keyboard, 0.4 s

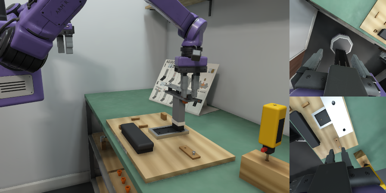R 149 167 705, 0 100 0, 99 0 14, 25. L -374 41 1036, 0 100 0, 64 0 -77, 94. Base. Camera 380, 0 24 97, 100 0 0

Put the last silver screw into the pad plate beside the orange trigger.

R> d8 f75 s46
